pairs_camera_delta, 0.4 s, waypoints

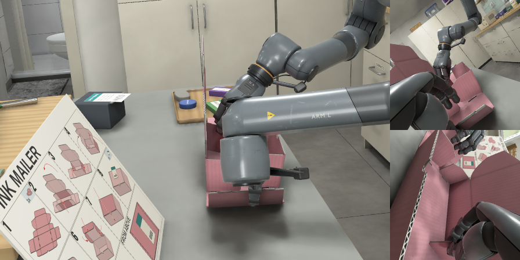R 79 4 1360, -38 74 56, -54 31 -78, 0, tips 16 41 123, 24 54 125, 6 54 123, -12 40 116. L 108 105 1085, 8 69 72, 1 72 -69, 46, tips 17 -15 123, 26 -77 124, 6 -78 125, -15 -78 121. Base. Camera 1321, -7 -94 -35

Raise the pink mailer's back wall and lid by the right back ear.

R: position x=+3 y=+13 z=+7 rotation rx=+0.0 ry=+0.7 rz=-1.9 thumb thumb_x=+5 thumb_y=+31 thumb_z=-16 index index_x=-1 index_y=-19 index_z=-9 middle middle_x=+0 middle_y=-9 middle_z=-4 ring ring_x=-1 ring_y=+9 ring_z=+5 | L: position x=-4 y=-38 z=+9 rotation rx=+0.8 ry=-0.1 rz=-0.3 grip=-1 thumb thumb_x=+1 thumb_y=-1 thumb_z=+0 index index_x=+0 index_y=+0 index_z=+0 middle middle_x=+0 middle_y=+0 middle_z=+0 ring ring_x=+0 ring_y=+0 ring_z=+0 | base forward=+0 left=+0 turn_left=+0.0
